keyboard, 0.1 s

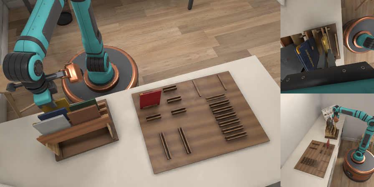R -341 703 368, 0 100 0, -34 0 94, 6. Base. Camera 930, -1 86 50, 100 1 0

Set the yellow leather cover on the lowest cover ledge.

> f3 x6
